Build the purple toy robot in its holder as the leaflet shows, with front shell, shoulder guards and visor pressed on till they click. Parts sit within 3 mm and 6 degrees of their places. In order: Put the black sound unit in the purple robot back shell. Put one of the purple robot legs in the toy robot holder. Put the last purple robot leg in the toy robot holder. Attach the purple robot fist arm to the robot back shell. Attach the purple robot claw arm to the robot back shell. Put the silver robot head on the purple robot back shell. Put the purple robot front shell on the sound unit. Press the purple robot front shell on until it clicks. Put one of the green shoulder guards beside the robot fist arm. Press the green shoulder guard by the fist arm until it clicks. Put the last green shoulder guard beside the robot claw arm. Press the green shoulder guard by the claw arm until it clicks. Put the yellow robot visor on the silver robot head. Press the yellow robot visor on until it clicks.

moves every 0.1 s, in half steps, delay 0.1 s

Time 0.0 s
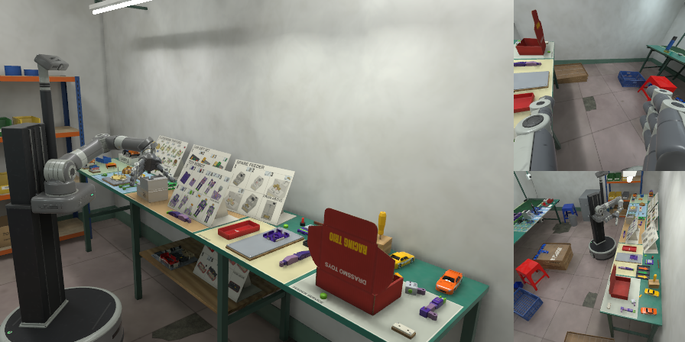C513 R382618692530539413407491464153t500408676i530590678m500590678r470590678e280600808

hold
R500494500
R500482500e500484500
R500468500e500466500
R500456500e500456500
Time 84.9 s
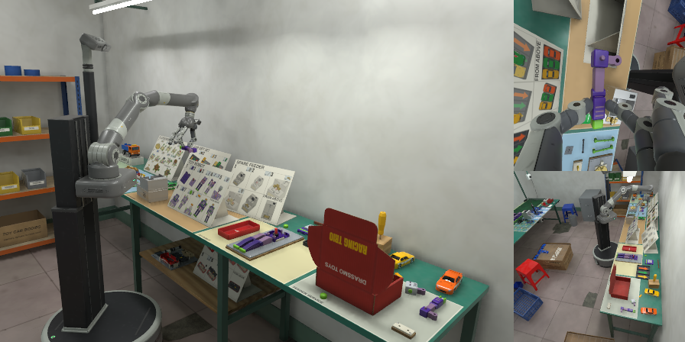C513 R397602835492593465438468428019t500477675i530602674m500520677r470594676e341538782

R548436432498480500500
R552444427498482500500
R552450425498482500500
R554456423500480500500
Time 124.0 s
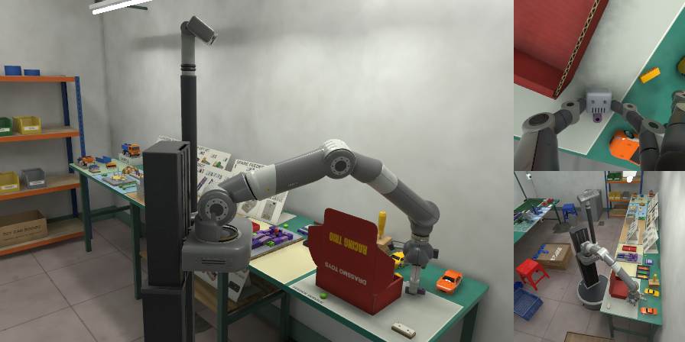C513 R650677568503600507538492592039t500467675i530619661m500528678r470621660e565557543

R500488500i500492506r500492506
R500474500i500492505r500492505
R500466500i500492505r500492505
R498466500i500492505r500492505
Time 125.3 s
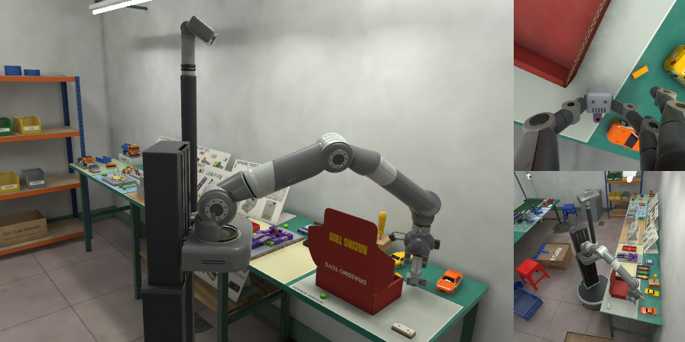C513 R650668568503600507538492592038t500467675i530594676m500528677r470595676e563552543

R483462519500520500500
R469464536500528500500
R456470551500534500500
R446476560500536500500
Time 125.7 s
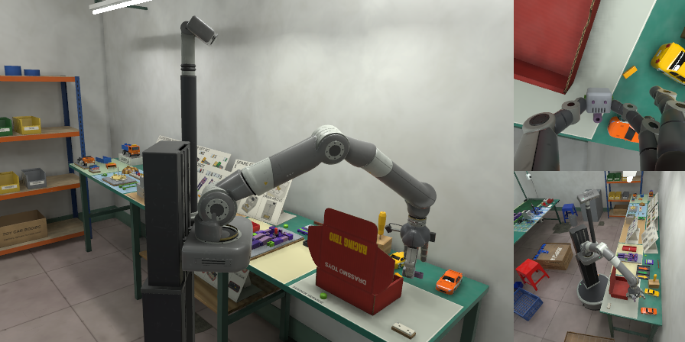C513 R646661573505600507551492586038t500467675i530594676m500528677r470595676e559545545

R437480568500536502500
R433482573500536502500
R432486577500536500500
R430488579500534500500
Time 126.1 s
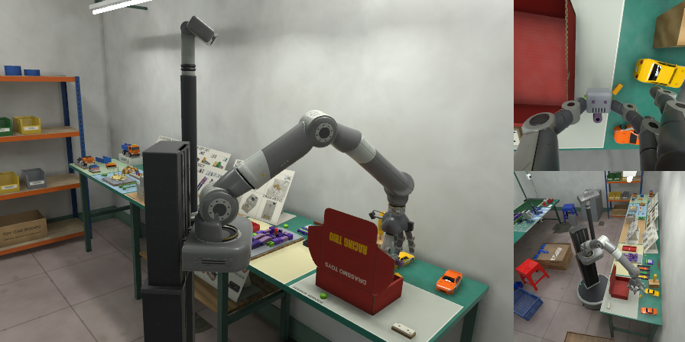C513 R633656587506600506573492568038t500467675i530594676m500528677r470595676e550534555

R428490581500532502500
R430490579500532502500
R428492579500532502500
R428494579500532500500
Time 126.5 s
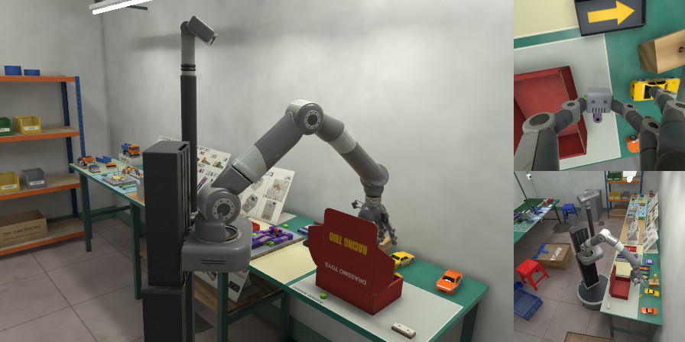C513 R617654605507600504588492547038t500467675i530594676m500528677r470595676e540527566

R430496581500530500500
R430496579500530500500
R430496579500530500500
R428496581500530500500
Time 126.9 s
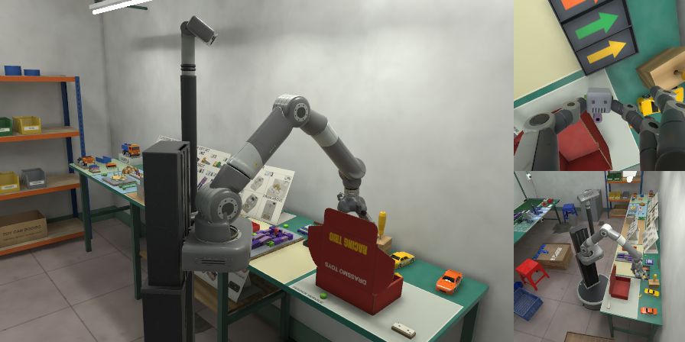C513 R601653623508600502597492524038t500467675i530594676m500528677r470595676e531524577

R428498579500530500500
R428498579500530502500e452502553
R430498579500530502500e454506553
R428500581500530500500e457508547
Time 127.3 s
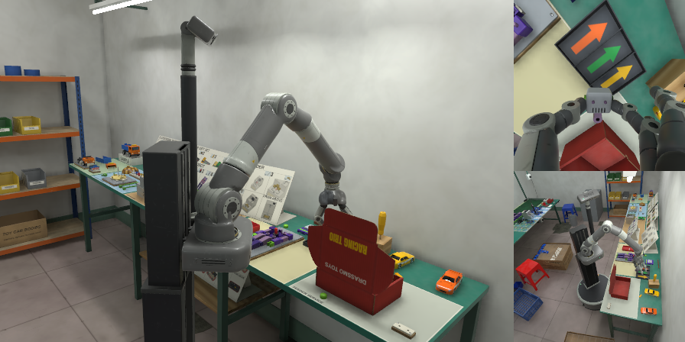C513 R587653638508600500600492503038t500467675i530594676m500528677r470595676e521524588

R430502579500532500500
R430502581500532500500
R428504579500534500500
R428506579500534500500
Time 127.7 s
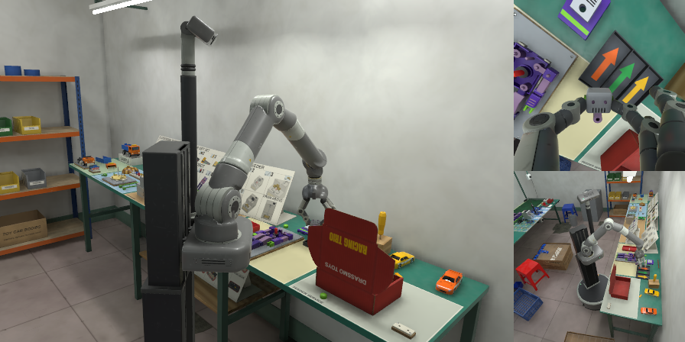C513 R570653658508600498597492476038t500467675i530594676m500528677r470595676e511527599

R432506577502534498500
R434510576502536498500
R439514570500536500500
R445518562500536500500
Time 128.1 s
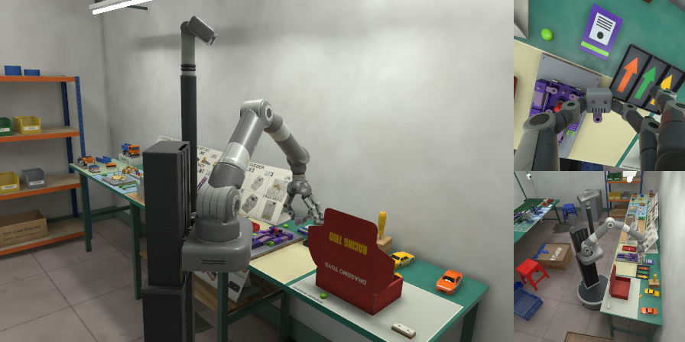C513 R554654675508600496586491450038t500467675i530594676m500528677r470595676e502532609

R456524549502534500500
R468530534502528500500
R485532519500518500500
R493528508500510500500
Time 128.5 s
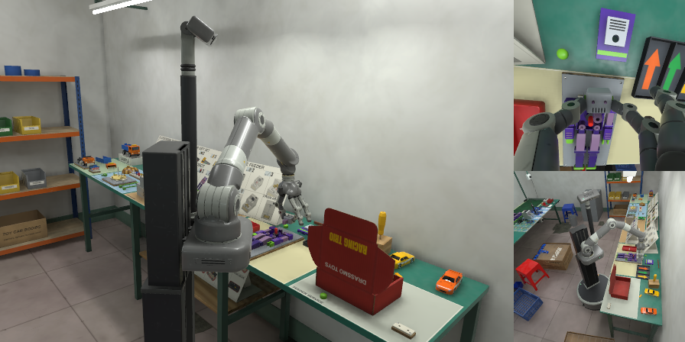C513 R544660687506600494571491430038t500467675i530594676m500528677r470595676e497540617

R500516500502504500500
hold
R500498500
hold
